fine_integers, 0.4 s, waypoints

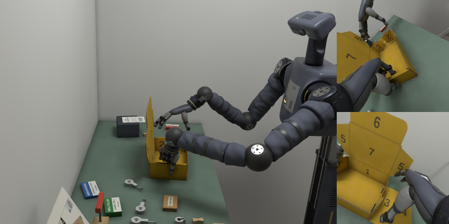R 586 -147 962, 19 27 -94, 98 -2 19, 96, tips 15 -19 119, 21 113 120, 4 135 117, -14 110 120, -29 111 97. L 604 104 894, 7 -1 -100, -4 100 -1, 1, tips 15 -32 124, 23 -50 123, 7 -46 60, -11 -43 56, -22 -42 51. Base. Camera 678 1527 1678, -3 -94 -35, -100 2 4
58638,-14651,96189,-21405,-21612,-5075,9600,1524,-1907,11885,2087,11309,12002,405,13466,11695,-1447,11036,12046,-2862,11131,9743,60381,10358,89396,-690,30722,-104,115,1497,-3183,12409,2332,-4986,12272,651,-4611,6037,-1056,-4298,5611,-2200,-4176,5113,0,0,0

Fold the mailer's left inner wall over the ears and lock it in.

58428,-14683,96264,-21416,-21606,-5069,9600,1535,-1971,11880,2084,11393,11943,371,13533,11654,-1440,11044,12014,-2853,11154,9740,60346,10440,89176,-680,30810,-111,0,1918,-5380,11614,2035,-3584,11472,633,-4502,6215,-1079,-4328,5601,-2157,-4178,5111,-4,0,3
